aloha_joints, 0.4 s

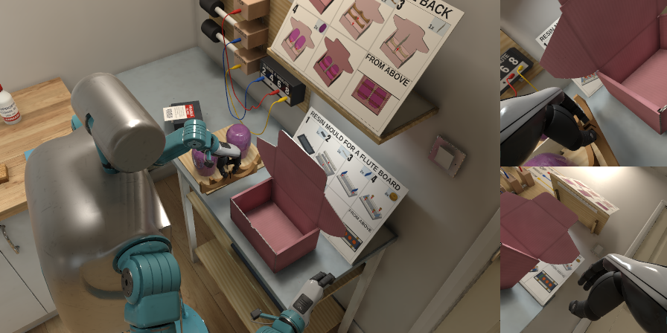R joints -19 48 3 121 11 0 33, 465 -299 136, 72 27 -64, 60 22 77, 32, tips 15 23 124, 21 70 125, 4 70 125. L joints 18 21 -20 134 10 -104 36, 422 189 105, -3 -7 -100, -99 -10 4, 8, tips 16 -30 124, 16 -61 126, 7 -44 63. Torso joints 307. Base. Camera 43 -693 1204, 31 59 -74, 90 -44 2
[0.313, 0.367, -0.345, 2.342, 0.175, -1.811, 0.636, 0.08, 0.016, -0.030, 0.124, 0.016, -0.061, 0.126, 0.007, -0.044, 0.063, -0.339, 0.840, 0.058, 2.109, 0.192, -0.008, 0.577, 0.34, 0.015, 0.023, 0.124, 0.021, 0.070, 0.125, 0.004, 0.070, 0.125, 0.307, 0.000, 0.000, 0.000]

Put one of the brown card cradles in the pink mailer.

[0.328, 0.466, -0.144, 2.384, 0.610, -1.792, 0.429, 0.00, 0.017, -0.043, 0.120, 0.018, -0.048, 0.121, 0.007, -0.044, 0.063, -0.339, 0.840, 0.057, 2.108, 0.191, -0.009, 0.577, 0.34, 0.015, 0.023, 0.124, 0.021, 0.070, 0.126, 0.004, 0.070, 0.125, 0.307, 0.000, 0.000, 0.000]
